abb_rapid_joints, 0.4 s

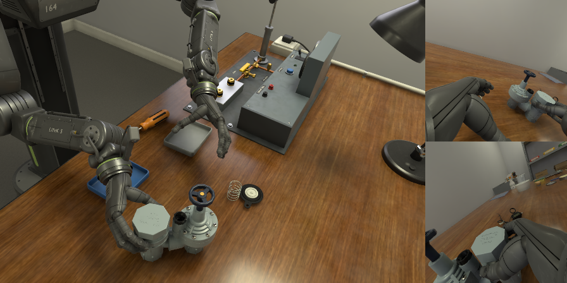R joints 18 13 -4 91 -32 -51 121, 655 -342 79, 91 11 -41, 13 -99 0, 55, tips 13 7 105, 18 74 105, 3 75 105, -10 68 102, -23 74 92. L joints 73 15 -96 75 26 -14 126, 615 -136 113, -1 -88 -48, -100 2 0, 81, tips 12 18 99, 18 -97 100, 3 -98 101, -11 -98 97, -23 -93 82. Torso joints 638. Camera 840 -581 566, -29 69 -67, 87 49 12
T_ROB_R: MoveAbsJ [18.1,13.0,-3.5,90.9,-31.7,-51.1,120.9], vmax, fine, tool0;
T_ROB_R: g_MoveTo 54.5;
T_ROB_R: Set_thumb [12.8,7.5,104.8];
T_ROB_R: Set_index [17.7,74.4,105.1];
T_ROB_R: Set_middle [3.1,74.8,105.1];
T_ROB_R: Set_ring [-10.5,68.0,102.0];
T_ROB_R: Set_little [-23.3,73.7,91.9];
T_ROB_L: MoveAbsJ [73.4,15.0,-95.6,74.6,26.3,-14.3,125.6], vmax, fine, tool0;
T_ROB_L: g_MoveTo 80.6;
T_ROB_L: Set_thumb [12.4,18.2,99.3];
T_ROB_L: Set_index [17.6,-96.9,99.8];
T_ROB_L: Set_middle [2.9,-97.8,101.0];
T_ROB_L: Set_ring [-10.7,-98.4,97.4];
T_ROB_L: Set_little [-23.2,-93.0,82.1];
Set_torso [637.9];

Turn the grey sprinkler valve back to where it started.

T_ROB_R: g_MoveTo 67.1;
T_ROB_R: Set_thumb [12.8,-2.0,103.7];
T_ROB_R: Set_index [17.7,82.9,105.1];
T_ROB_R: Set_middle [3.0,83.1,105.1];
T_ROB_R: Set_ring [-10.5,77.7,102.0];
T_ROB_R: Set_little [-23.4,82.6,88.5];
T_ROB_L: Set_thumb [12.4,18.3,99.3];
T_ROB_L: Set_index [17.4,-96.9,99.0];
T_ROB_L: Set_middle [3.0,-97.0,101.6];
T_ROB_L: Set_ring [-11.0,-98.3,97.9];
T_ROB_L: Set_little [-23.5,-95.7,79.6];
